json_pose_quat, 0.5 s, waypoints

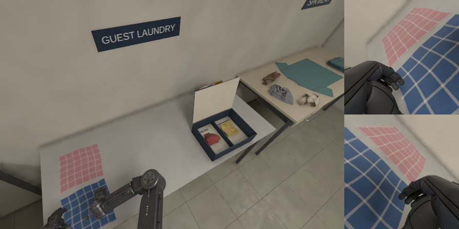R 474 -77 61, 1 0 -100, 100 7 1, 58, tips 12 4 104, 18 74 106, 3 75 105, -10 75 102, -23 76 91. L 468 122 61, 1 0 -100, -100 0 -1, 58, tips 13 -4 105, 18 -74 105, 3 -74 105, -10 -75 102, -23 -75 92. Base. Camera 119 -304 1116, 54 -33 -77, -47 -88 5
{"right": {"position": [0.474, -0.077, 0.061], "rotation": [0.003, 0.683, 0.731, 0.001], "gripper": 0.058, "thumb": [0.012, 0.004, 0.104], "index": [0.018, 0.074, 0.106], "middle": [0.003, 0.075, 0.105], "ring": [-0.010, 0.075, 0.102], "little": [-0.023, 0.076, 0.091]}, "left": {"position": [0.468, 0.122, 0.061], "rotation": [0.002, -0.705, 0.709, -0.005], "gripper": 0.058, "thumb": [0.013, -0.004, 0.105], "index": [0.018, -0.074, 0.105], "middle": [0.003, -0.074, 0.105], "ring": [-0.010, -0.075, 0.102], "little": [-0.023, -0.075, 0.092]}, "base": [0.000, 0.000, 0.000]}

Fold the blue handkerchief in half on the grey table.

{"right": {"position": [0.474, -0.077, 0.022], "rotation": [0.003, 0.682, 0.731, 0.002], "thumb": [0.013, 0.005, 0.104], "ring": [-0.010, 0.074, 0.102]}, "left": {"position": [0.468, 0.122, 0.022], "rotation": [0.002, -0.706, 0.709, -0.007], "index": [0.018, -0.075, 0.105], "little": [-0.023, -0.077, 0.091]}}
